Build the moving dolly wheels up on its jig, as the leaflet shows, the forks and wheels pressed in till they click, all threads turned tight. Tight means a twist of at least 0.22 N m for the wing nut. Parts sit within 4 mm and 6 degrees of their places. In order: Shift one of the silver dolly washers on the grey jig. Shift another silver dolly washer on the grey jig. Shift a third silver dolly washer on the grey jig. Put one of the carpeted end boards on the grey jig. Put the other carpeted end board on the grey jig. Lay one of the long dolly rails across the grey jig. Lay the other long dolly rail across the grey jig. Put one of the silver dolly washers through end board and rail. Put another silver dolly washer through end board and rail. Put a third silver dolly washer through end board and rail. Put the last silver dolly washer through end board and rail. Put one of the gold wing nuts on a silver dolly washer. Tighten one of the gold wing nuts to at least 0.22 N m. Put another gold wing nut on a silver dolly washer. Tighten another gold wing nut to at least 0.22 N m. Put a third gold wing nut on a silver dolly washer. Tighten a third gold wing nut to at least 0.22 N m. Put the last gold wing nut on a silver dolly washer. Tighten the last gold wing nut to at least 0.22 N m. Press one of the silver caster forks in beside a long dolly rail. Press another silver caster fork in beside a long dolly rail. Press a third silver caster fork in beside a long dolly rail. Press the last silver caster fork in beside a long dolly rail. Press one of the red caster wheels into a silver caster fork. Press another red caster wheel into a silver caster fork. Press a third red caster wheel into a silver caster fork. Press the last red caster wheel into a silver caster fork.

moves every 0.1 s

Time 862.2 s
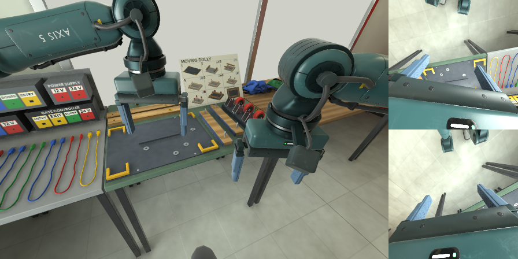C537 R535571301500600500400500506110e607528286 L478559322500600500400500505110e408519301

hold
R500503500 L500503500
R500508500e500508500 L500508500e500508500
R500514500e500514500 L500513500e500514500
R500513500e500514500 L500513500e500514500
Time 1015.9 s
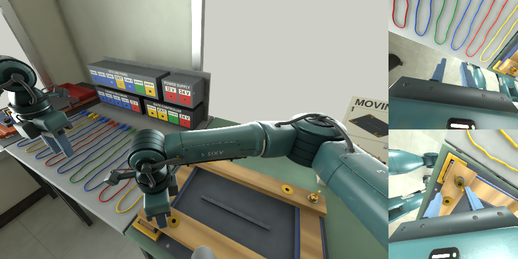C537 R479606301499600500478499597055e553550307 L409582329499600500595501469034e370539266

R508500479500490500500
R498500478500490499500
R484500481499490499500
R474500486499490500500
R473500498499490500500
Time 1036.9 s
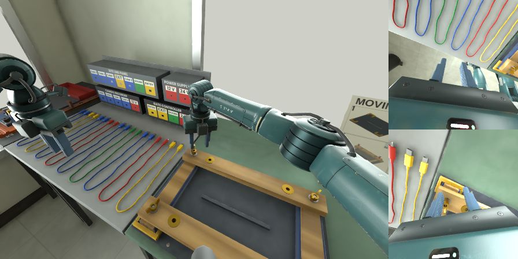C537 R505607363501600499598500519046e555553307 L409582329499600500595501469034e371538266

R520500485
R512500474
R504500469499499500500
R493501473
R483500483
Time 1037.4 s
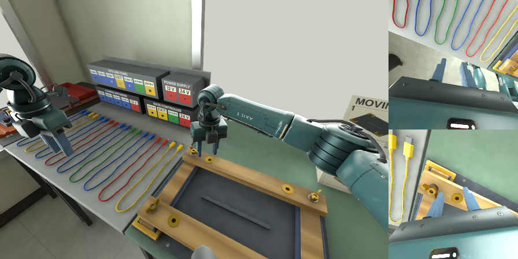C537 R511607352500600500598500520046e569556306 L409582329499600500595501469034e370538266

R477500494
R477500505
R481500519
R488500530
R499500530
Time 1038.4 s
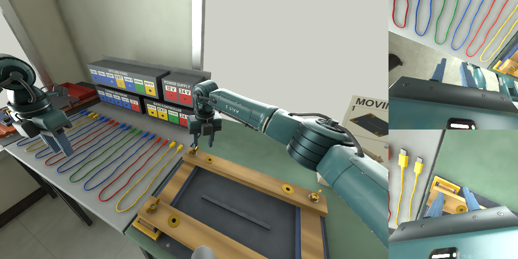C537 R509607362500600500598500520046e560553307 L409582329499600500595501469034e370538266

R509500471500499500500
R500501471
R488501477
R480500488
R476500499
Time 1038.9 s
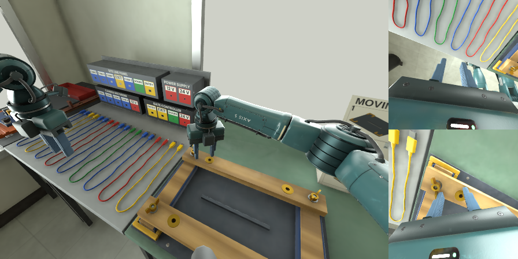C537 R508607350501600500598499521046e567556306 L409582329499600500595501469034e370538266

R478500510
R484500523
R492500531
R503500529
R514500520
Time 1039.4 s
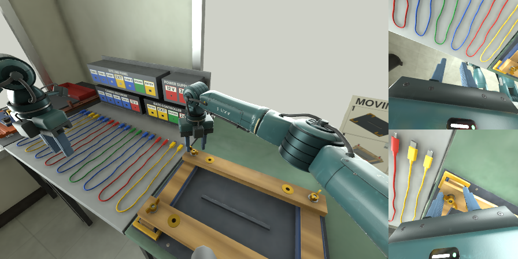C537 R502607361500600499598500521046e553553307 L409582329499600500595501469034e371538266

R521500510
R524500500
R521500486500499500500
R516500473
R505500470
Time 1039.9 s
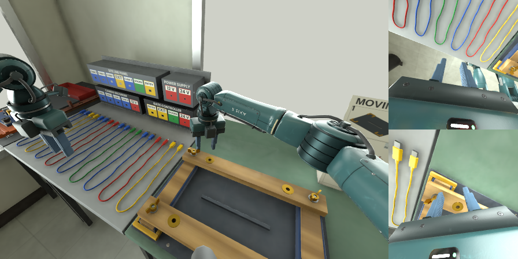C537 R511607360500600500598500522046e565554306 L409582329499600500595501469034e370538266

R496501473e514507497
R484501482e496506500
R477500492e483503502
R476500504
R480500515
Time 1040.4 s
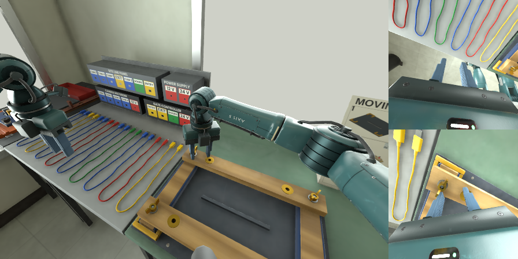C537 R504607351501600499598500522046e563556306 L409582329499600500595501469034e370538266

R488501525
R495501527
R496500510
R494500488
R496500484
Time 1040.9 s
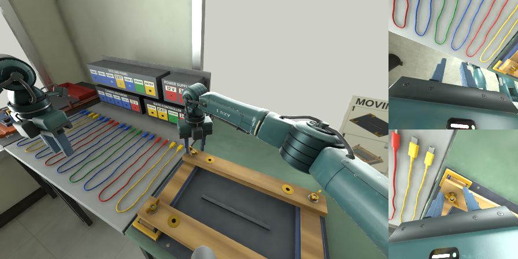C537 R500608357500600499598500522046e555555307 L409582329499600500595501469034e370538266

hold
hold
hold
R500500500500500500460
R500500500500500500460
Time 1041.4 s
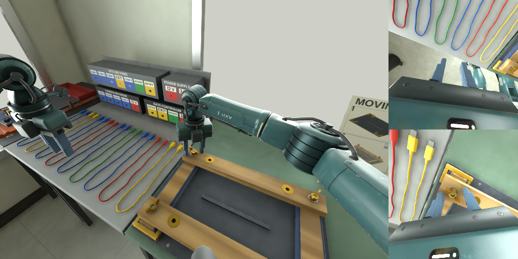C537 R500608355500600499598500522044e556555307 L409582329499600500595501469034e370538266

R500500500500500500460
R500500500500500500465
hold
hold
hold
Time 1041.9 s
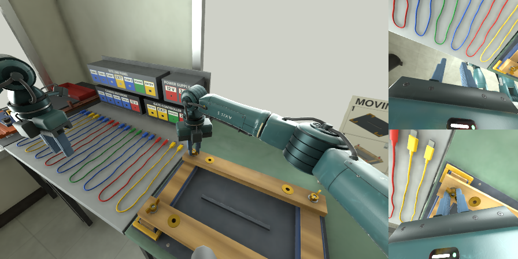C537 R500608355500600499598500522016e556555307 L409582329499600500595501469034e370538266

hold
R500500500500508500500
R500500501500524500500
R500500501500536500500
R500500501500541500500
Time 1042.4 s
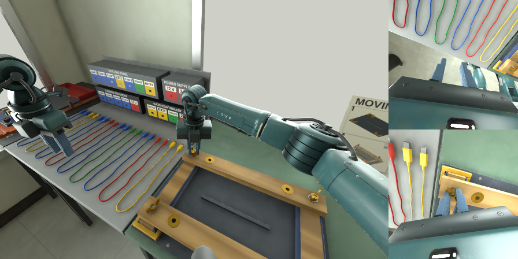C537 R500608355500600499600500494016e556555307 L409582329499600500595501469034e370538266

R500500501500542500500
R500500501500542500500
R500500501499541500500
R500500501499541500500
R501499500500533500500
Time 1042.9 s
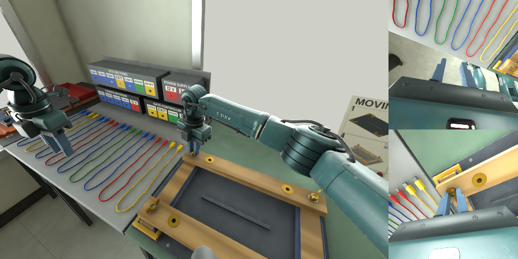C537 R499608355500600499570499428016e556557307 L409582329499600500595501469034e370538266

R501499500500518499500
hold
R500500500
R500499500500501500500
R500499500500501500518
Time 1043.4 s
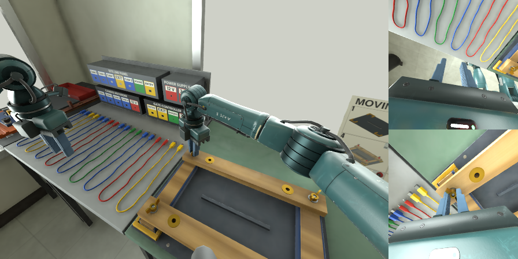C537 R500608355501600499559499419016e555557306 L409582329499600500595501469034e370538266

hold
R500500500
hold
R500494499500500500513
R500481498
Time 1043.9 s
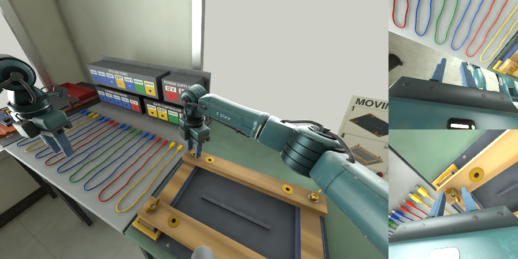C537 R500607355501600499558499418043e556556306 L409582329499600500595501469034e370538266

R502467497500497500500
R505457494500493500500
R511454490500488500500
R517456487500483500500e522474501
R523461484500481500500e530467498 Le500500500
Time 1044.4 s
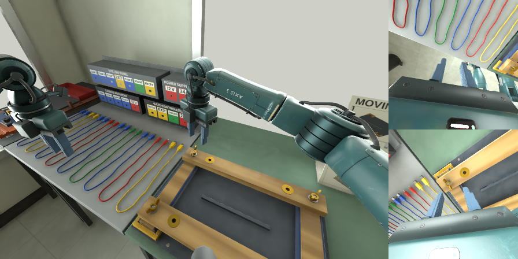C537 R504586351500600500570500429047e562546307 L409582329499600500595501469034e370538266

R529465482499481499500e536464494
R534471479499481500500e541467490
R539476477499481500500e543474487
R543481476499481500500e545480483
R545485476499481500500e546485479
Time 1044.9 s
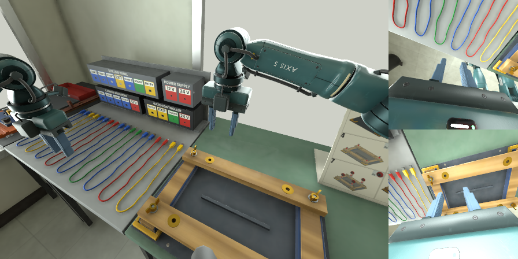C537 R522571341501600500590499457047e583531302 L409582329499600500595501469034e370538266

R547489475499481500500e545491477
R549493475499481500500
R550496475500481500500e544499470
R552499475500481499500e544496464
R552501475499481499500
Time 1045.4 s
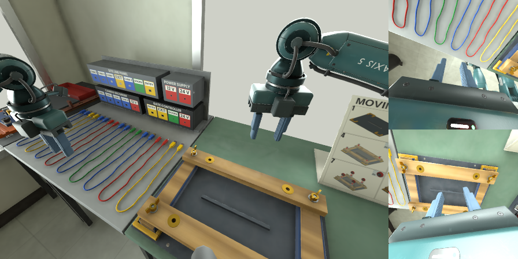C537 R544567329500600500599500486047e607528287 L409582329499600500595501469034e370538266

R553503475499481500500
R554506476499481500500
R554507476500482500500
R554509476500481500500
R554510477500481500500
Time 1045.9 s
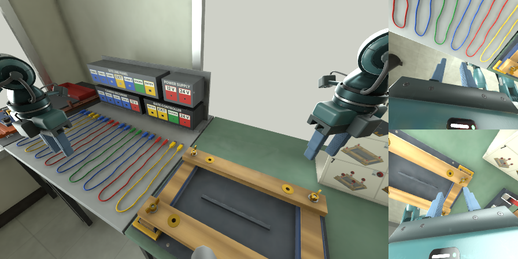C537 R575570314500600499597500524047e626534263 L409582329499600500595501469034e370538266

R553512477499481500500
R553513477500481499500
R552514478500481499500
R552515479500481500500
R551516480500481500500
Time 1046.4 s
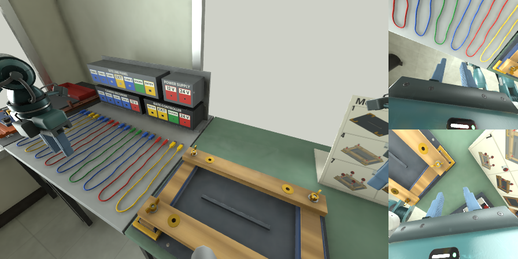C537 R603577302500600499584500555047e633541237 L409582329499600500595501469034e370538266

R550517480500481499500
R549518481500480499500
R547520482500480500500
R546521482500481500500
R544522482500481500500e497503477
